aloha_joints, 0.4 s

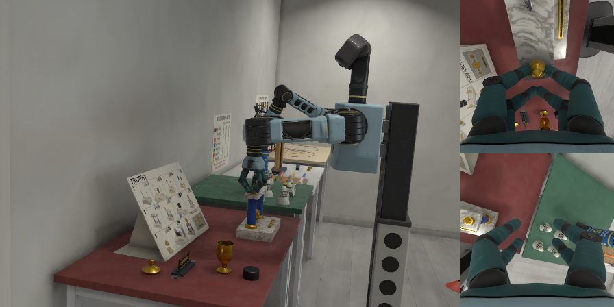R joints 49 77 -28 126 73 -99 107, 455 -344 365, 41 -11 -91, 33 -91 26, 48, tips 19 -32 131, 19 32 131, -19 33 131, -19 -33 131. L joints 84 18 -95 99 -97 84 -105, 413 -1 194, 0 0 -100, -99 11 0, 17, tips 19 17 130, 19 -17 130, -19 -6 127, -19 5 127. Torso joints 730. Base. Camera 57 1757 587, 25 -96 -14, -96 -26 6
[1.468, 0.312, -1.654, 1.726, -1.691, 1.472, -1.833, 0.16, 0.019, 0.017, 0.130, 0.019, -0.017, 0.130, -0.019, -0.006, 0.127, -0.019, 0.005, 0.127, 0.853, 1.336, -0.495, 2.191, 1.282, -1.719, 1.863, 0.43, 0.019, -0.032, 0.131, 0.019, 0.032, 0.131, -0.019, 0.033, 0.131, -0.019, -0.033, 0.131, 0.730, 0.000, 0.000, 0.000]

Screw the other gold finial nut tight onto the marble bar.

[1.485, 0.274, -1.670, 1.655, -1.667, 1.457, -2.597, 0.02, 0.019, -0.002, 0.122, 0.019, 0.013, 0.114, -0.019, 0.012, 0.117, -0.019, -0.012, 0.117, 0.853, 1.337, -0.494, 2.191, 1.284, -1.719, 1.863, 0.44, 0.019, -0.033, 0.131, 0.019, 0.032, 0.131, -0.019, 0.033, 0.131, -0.019, -0.033, 0.131, 0.730, 0.000, 0.000, 0.000]
